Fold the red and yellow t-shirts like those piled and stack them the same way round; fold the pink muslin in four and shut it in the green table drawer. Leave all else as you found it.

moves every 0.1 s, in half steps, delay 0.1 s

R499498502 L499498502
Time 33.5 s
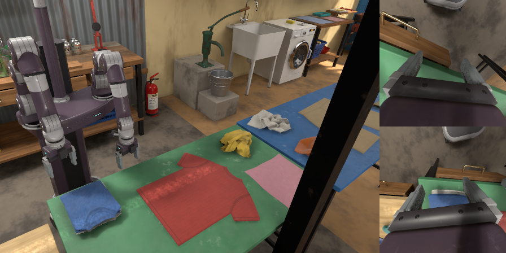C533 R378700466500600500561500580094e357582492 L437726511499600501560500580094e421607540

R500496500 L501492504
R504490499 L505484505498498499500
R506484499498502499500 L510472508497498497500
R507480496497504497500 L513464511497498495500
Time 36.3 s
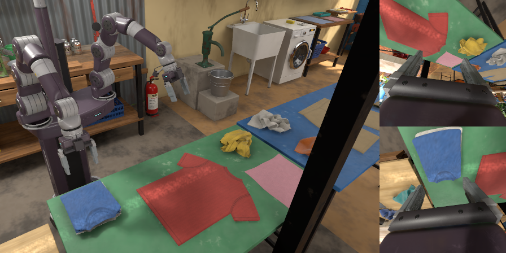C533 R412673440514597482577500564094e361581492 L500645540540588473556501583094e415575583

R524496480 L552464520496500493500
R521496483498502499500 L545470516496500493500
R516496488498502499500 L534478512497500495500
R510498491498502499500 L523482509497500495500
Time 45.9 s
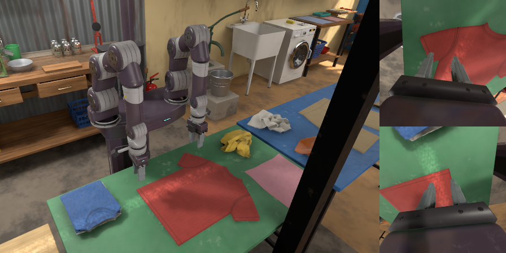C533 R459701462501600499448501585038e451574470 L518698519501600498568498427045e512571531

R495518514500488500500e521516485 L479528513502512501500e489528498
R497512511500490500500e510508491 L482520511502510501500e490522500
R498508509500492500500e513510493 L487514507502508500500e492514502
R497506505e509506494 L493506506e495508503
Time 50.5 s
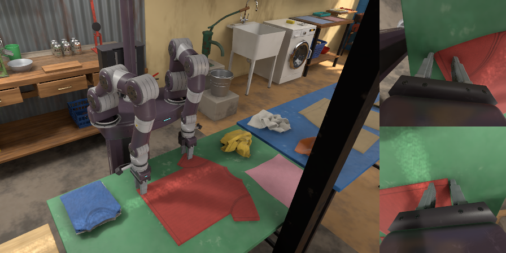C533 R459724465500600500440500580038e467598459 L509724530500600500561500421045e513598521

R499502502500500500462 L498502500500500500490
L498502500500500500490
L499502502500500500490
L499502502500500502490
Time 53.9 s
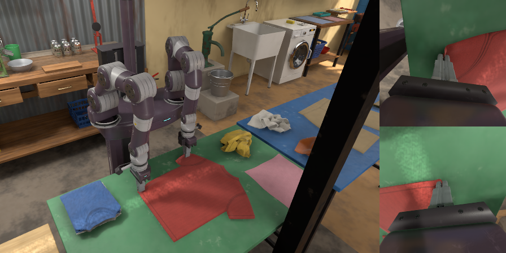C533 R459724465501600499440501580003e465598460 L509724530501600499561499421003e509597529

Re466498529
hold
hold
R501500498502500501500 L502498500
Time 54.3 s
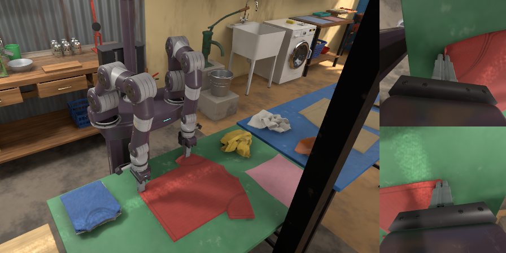C533 R459724465500600500440500580003e465598461 L509724530501600499561499421003e509597529

R501498498 L503490497
R503494495503500503500 L506480492502500501500
R505488495505498503500 L511470485
R506484492507498504500 L516462480502500501500
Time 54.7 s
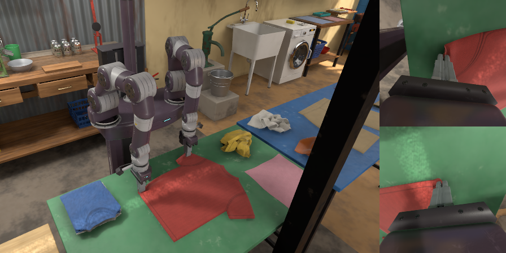C533 R460723464498600502439498580003e465597460 L510721528500600500561500421003e509595530

R508482490508500506500 L521456474
R509482487508500506500 L525454467502500501500
R509482487507500504500 L526456463503500503500
R511484485509500504500e487490499 L528458460503502503500e518468479
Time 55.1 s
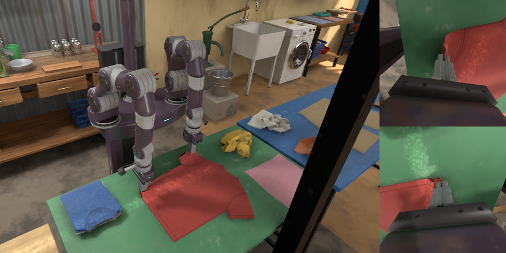C533 R462719462494600507439491579003e465593459 L515712522499600501561502421003e509587532

R513486485510500506500 L529462460505502503500
R515484478512500507500e443506547 L531470458505500503500e513484487
R515494476513500511500e433524555 L533476457
R517492475515500513500e428532567 L533478457502500501500
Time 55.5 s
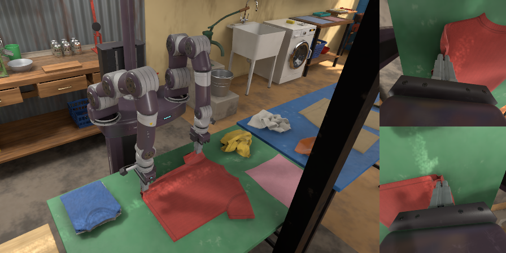C533 R464716460494599510439488579003e467589455 L522704512496600505561506421003e513581529

R520486473518500516500 L532482455505500503500
R516482472520500524500e433540572 L534490453507500504500
R506492464515498529500e439554570 L536500452507500504500
R506504472508496523500e446564573 L534508455507500504500
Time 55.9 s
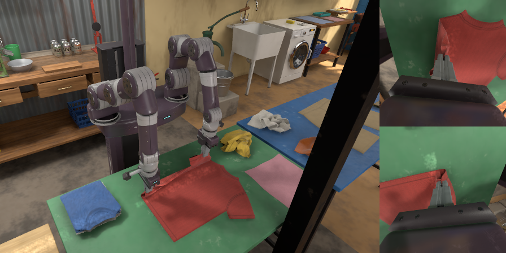C533 R468714455491597521440478577003e466589453 L530702502493599509561511421003e516582525

R511500479505496519500e456560572 L532506455505500505500
R515500476507496521500e462568565 L531512460505500505500
R518504471508494525500e467576561 L531522460507500504500
R512506474504492526500e474576562 L529528458508500506500
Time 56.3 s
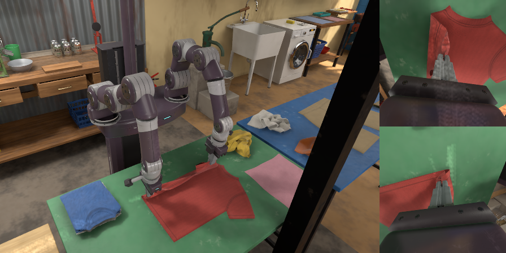C533 R471715452490596528442472576003e465593450 L538704492489598514560518422003e522589518

R514510474505492528500e479582559 L528532460508500506500
R514512472506492532500e484588555 L527536465508500506500
R512512472506492532500e488592554 L524540470508500506500
R508512475504490534500e492590553 L521538474508500506500e526558463
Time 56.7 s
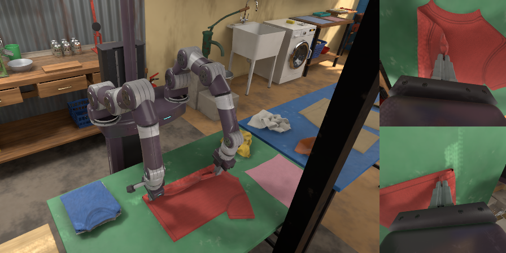C533 R473717449490594533442468575002e465597448 L544712483483596522558528424003e529601509

R507510478502488534500e497588554 L516534480507500504500e523548466
R502504483498486533500 L511528485507500502500
R500502484496486534500e501570557 L506520490505500503500e513528478
R497502488496486534500e497570564 L503512495e511514485
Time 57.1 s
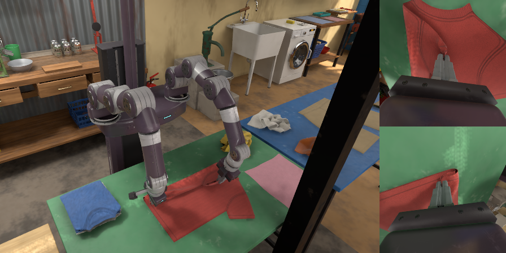C533 R475719447489592538443462573002e466602445 L548719479479594528557535426003e534612502

Re494568569
Re494568569
Re496568567
Re496568567
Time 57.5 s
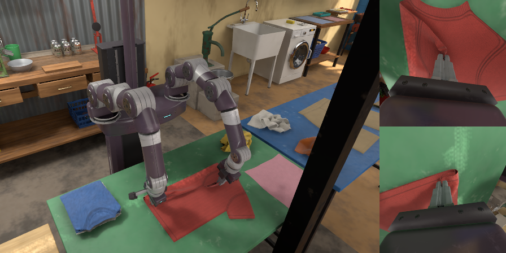C533 R475720447489592538443463573002e466602444 L548721479479594528557535426003e535614500

Re496568567
Re496568567
Re496514499
Re496514499
R499498502500500500532 L499498502500500500535
R500498502
R501498504500502498500 L500498500
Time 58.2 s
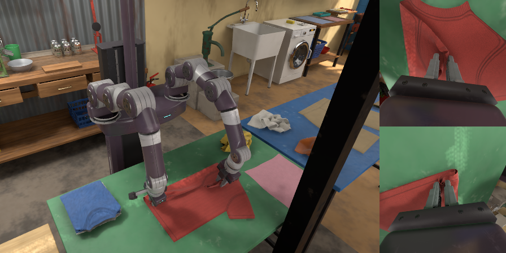C533 R475719447489592538443463573030e466602444 L548721479479594528557535426036e535614500

hold
R499498502501500498500
R500498502 L500496500
R502496500 L500494500
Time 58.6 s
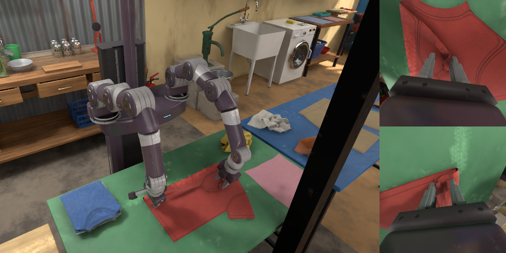C533 R475719447491592539443463574034e466602444 L548720478479594528557535426038e535614500

R503492495498500500500 L501492498
R502490493496502499500 L503490495
R504488491495504497500 L505488495
R506484490495506495500 L506484492
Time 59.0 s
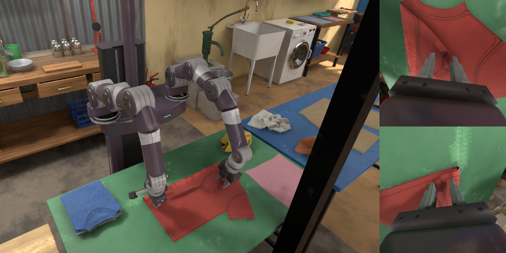C533 R476718446492593537444465575034e466601445 L549719477479594528557535426038e535613500

R507480488492504494500 L504480493498500499500
R507476486489500490500 L505474495492500494500
R503470489489496490500 L505466495487500491500
R503464487487496491500 L504460493486500491500
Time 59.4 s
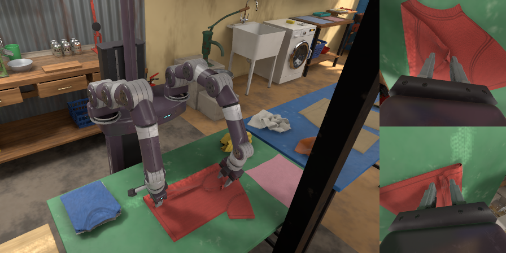C533 R478714443498595531443473578034e464596445 L550714475482595524558530424038e535608500

R505458486489498490500 L506452490486500491500
R507450488492498492500 L505446486487500489500
R506446490492498494500 L506448482487500489500
R506448492493500496500 L507452480485500489500
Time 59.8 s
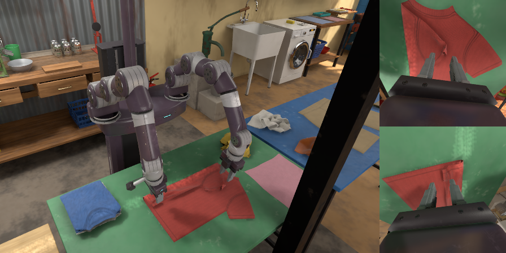C533 R479704440504597524440483578034e460586449 L552704472490599513560517422038e532596503

R505454495493500496500 L511460477485500489500
R503460497495500497500 L514468472487500491500
R503470497498500499500 L514478474490500492500
R501480498 L511488479492500494500
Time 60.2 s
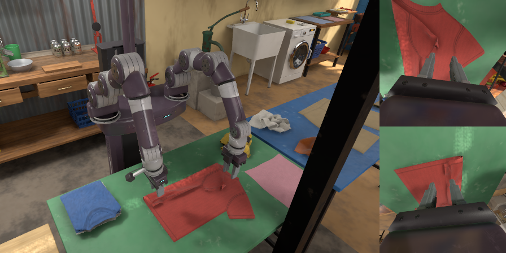C533 R481694438507598519440489579034e457578453 L555696467497600503561504421038e530589506

R500488500500500498500 L505494488495500497500
hold
hold
R499498502 L499498502
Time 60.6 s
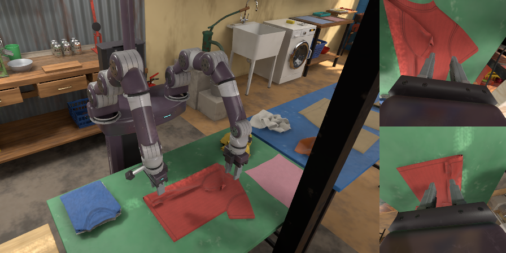C533 R481692438508598519439490579034e456576455 L556695464500600500561501421038e529588506

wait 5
B501500500
B510500500
B524500499
L503502497500500500500 B535500498
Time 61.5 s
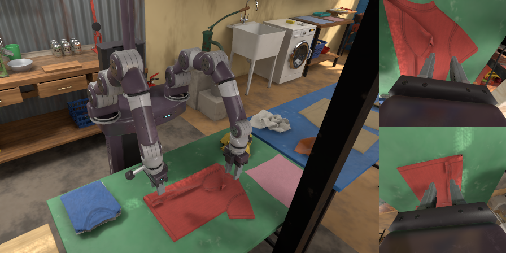C533 R481692437508598519439490579034e457576453 L557694464500600500561500421038e530588505

B540501498
B539501499
B529500499
B514500500
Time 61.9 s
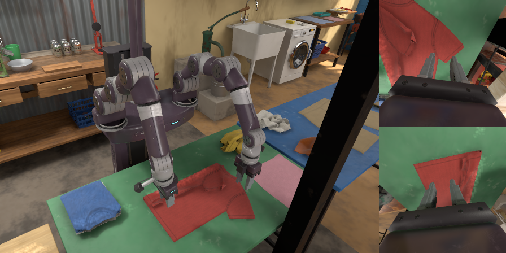C533 R492693423508598519440489579034e467576440 L568696449499600500560501420038e540588492

hold
L494494508
hold
hold
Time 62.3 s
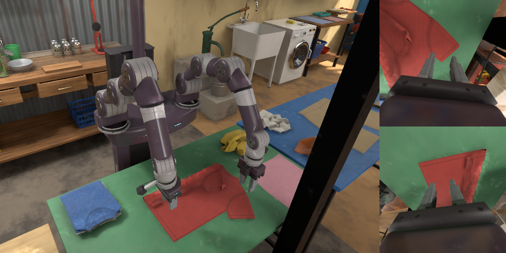C533 R493692422508598519440490579034e469575438 L568694448500600500560500420038e542588489

hold
hold
hold
hold
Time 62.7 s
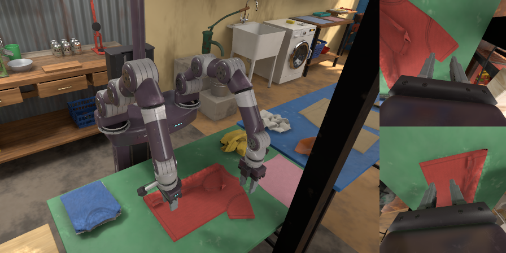C533 R494693421508598519440490579034e469576438 L569695447500600500560500420038e542588489

hold
hold
R502498501
R508498500499500496500
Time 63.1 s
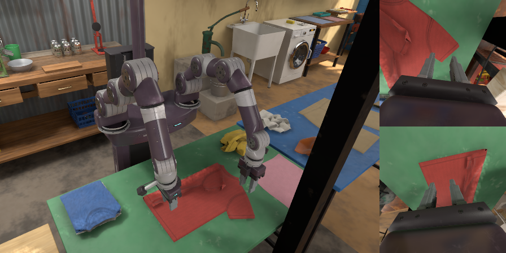C533 R494692421508598519440490579034e469576438 L569695447500600500560500420038e542588489

R516500500498502492500
R528500497497502488500
R539500493494504483500
R544500487491506480500
